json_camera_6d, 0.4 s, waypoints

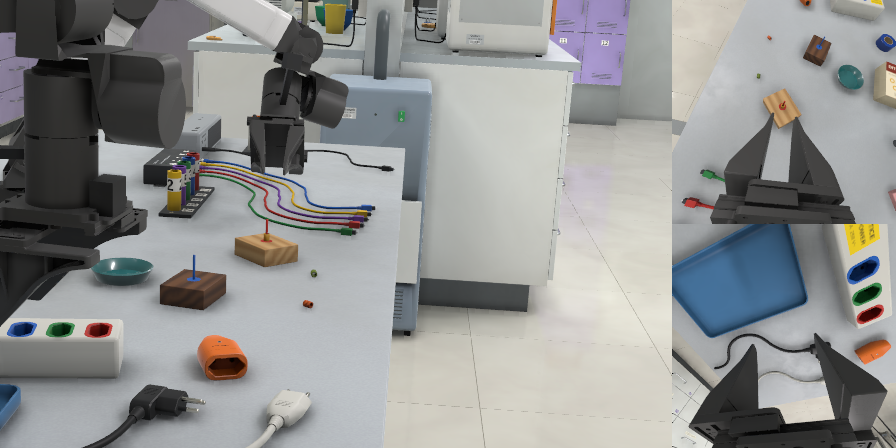R -267 64 926, -6 97 25, 19 -24 95, 75. L -84 -79 1522, -4 83 -56, -100 -5 -1, 26. Camera 417, 5 -97 -25
{"right": {"position": [-0.267, 0.064, 0.926], "rotation": [-0.980, -0.102, 0.169, 0.190, -0.240, 0.952], "gripper": 0.075}, "left": {"position": [-0.084, -0.079, 1.522], "rotation": [0.039, -0.557, -0.830, -0.999, -0.052, -0.012], "gripper": 0.026}}

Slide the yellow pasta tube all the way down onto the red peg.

{"done": true}
